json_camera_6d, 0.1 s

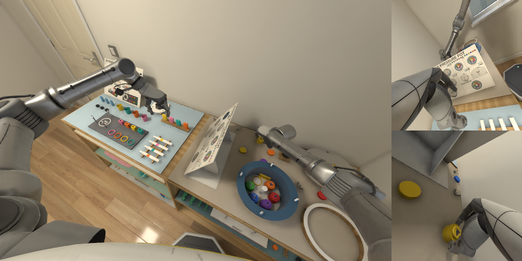R 424 57 949, 25 50 83, -53 -64 55, 23, tips 14 22 134, 16 74 135, 7 48 68, -11 46 61. L -173 -80 696, 0 65 76, -99 -10 9, 42, tips 12 -11 134, 16 -91 135, 6 -47 80, -11 -43 71. Base. Camera 1629, 0 -65 -76
{"right": {"position": [0.424, 0.057, 0.949], "rotation": [-0.811, 0.576, -0.108, -0.531, -0.643, 0.552], "gripper": 0.023, "thumb": [0.014, 0.022, 0.134], "index": [0.016, 0.074, 0.135], "middle": [0.007, 0.048, 0.068], "ring": [-0.011, 0.046, 0.061]}, "left": {"position": [-0.173, -0.080, 0.696], "rotation": [-0.131, 0.753, -0.645, -0.991, -0.100, 0.086], "gripper": 0.042, "thumb": [0.012, -0.011, 0.134], "index": [0.016, -0.091, 0.135], "middle": [0.006, -0.047, 0.080], "ring": [-0.011, -0.043, 0.071]}, "base": [0.000, 0.000, 0.000]}

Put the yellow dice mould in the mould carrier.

{"right": {"position": [0.421, 0.046, 0.927], "rotation": [-0.804, 0.584, -0.115, -0.542, -0.638, 0.548], "gripper": 0.008, "thumb": [0.014, 0.034, 0.132], "index": [0.018, 0.062, 0.132], "middle": [0.007, 0.049, 0.067], "ring": [-0.011, 0.047, 0.060]}, "left": {"position": [-0.173, -0.080, 0.696], "rotation": [-0.131, 0.752, -0.646, -0.991, -0.099, 0.086], "gripper": 0.042, "thumb": [0.012, -0.012, 0.134], "index": [0.016, -0.091, 0.135], "middle": [0.006, -0.047, 0.080], "ring": [-0.011, -0.043, 0.071]}, "base": [0.000, 0.000, 0.000]}
